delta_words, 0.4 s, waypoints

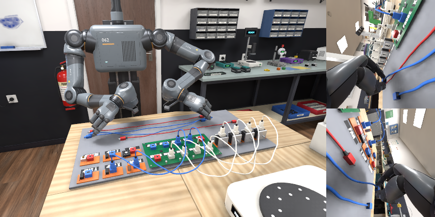R -279 389 648, -67 71 -23, 3 -28 -96, 1, tips 15 34 123, 24 58 124, 6 45 64, -13 42 57. L 208 389 783, 69 70 18, -49 28 82, 1, tips 15 -33 123, 24 -56 125, 6 -44 64, -13 -42 57. Base. Camera 444, 0 41 91, 100 1 0

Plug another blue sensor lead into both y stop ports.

R right 1 up 3 tipaway 0 close 1t504510497i499489496m500500499r500500500 L left 1 up 4 near 1 tipaway 0 close 1t504488497i499512496m500500500r500499499 B500500500
